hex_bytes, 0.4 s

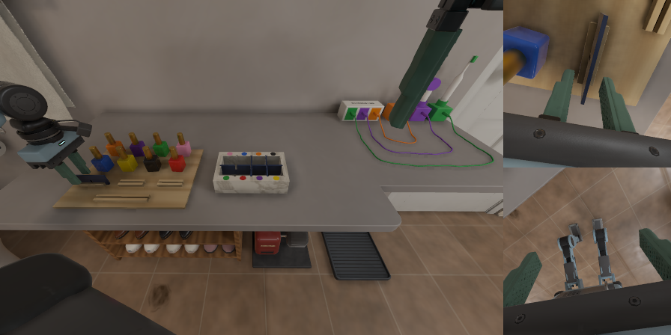R 195 78 142, 0 100 0, 93 0 -36, 110. L -473 363 372, 0 100 0, -1 0 -100, 30. Base. Camera 407, 0 67 74, 100 0 0

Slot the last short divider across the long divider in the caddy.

8008008008008008000007FD802833800800800BAE800800800
